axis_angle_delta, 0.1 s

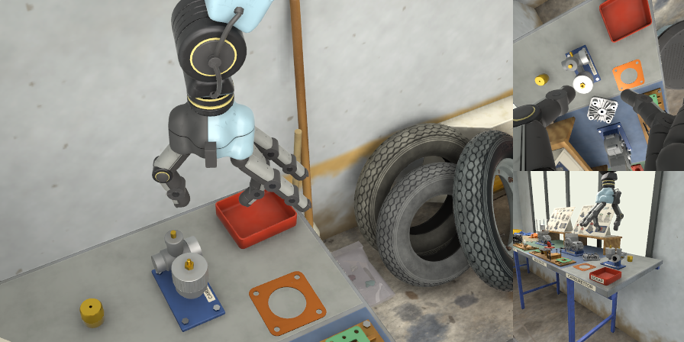R 723 -183 218, 2 0 -100, -99 17 -2, 70, tips 0 -48 176, 30 125 157, 0 45 178, -30 125 157. Camera 803 567 1045, -13 -68 -72, -98 19 -1

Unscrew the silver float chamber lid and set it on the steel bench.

position: 0.7 0.4 -0.1; rotation: 0.08 0.55 -0.83 1.6; gripper: 7.0; thumb: 0.0 0.0 0.0; index: 0.0 0.0 0.0; middle: 0.0 0.0 0.0; ring: 0.0 0.0 0.0
